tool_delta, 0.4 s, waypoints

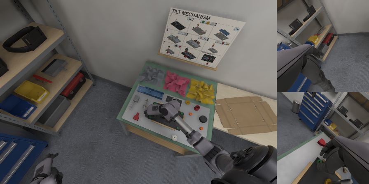R 89 858 285, -7 100 1, -98 -7 16, 24, tips 15 27 124, 22 66 125, 5 66 125, -11 40 66, -27 38 59. L -447 779 -23, 0 100 0, 58 0 -81, 96, tips 15 12 123, 26 -105 124, 5 -106 125, -16 -106 122, -40 -102 103. Base. Head -36 60. Camera 1668, 0 87 50, 100 0 0

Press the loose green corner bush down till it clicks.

R500500500500500500489t500506500i500494500m500493500r500500500l500500500 L500500500 B500500500 E500500
